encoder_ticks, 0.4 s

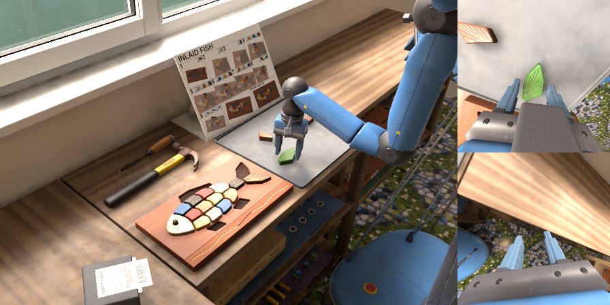R joints 12 -3 140 0 -108 120, 442 -292 200, 47 -10 -88, 64 -65 42, 42. L joints 18 -4 112 0 -109 -77, 391 317 32, 0 0 -100, -86 -51 0, 55. Torso joints 609. Base. Camera -441 1143 876, 66 -47 -59, -58 -82 1
2186,2015,3640,2051,819,3414,42,2253,2006,3326,2048,812,1167,55,609,0,0,2048

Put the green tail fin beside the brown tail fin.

2186,2015,3640,2051,819,3414,42,2253,2004,3319,2048,821,1167,49,609,0,0,2048
